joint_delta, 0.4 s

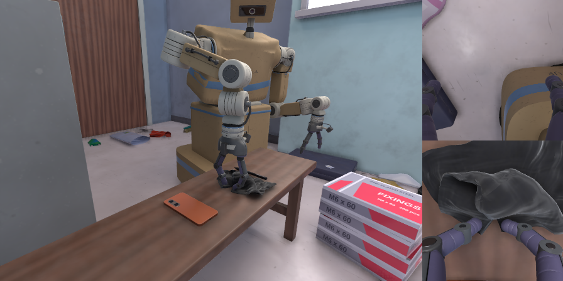R joints 111 40 -109 72 -70 4 109, 519 -378 335, -1 0 -100, 97 25 -1, 23, tips 0 -21 145, 0 18 145. L joints 16 -1 1 119 -2 -114 91, 341 280 272, -6 0 -100, 0 -100 0, 126, tips 0 75 146, 0 -74 147. Torso joints 25. Camera 980 -738 646, -81 51 -29, 53 85 1

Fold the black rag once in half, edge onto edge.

R491512504502509490514603t500444500i500562499 L501500499501500498500500
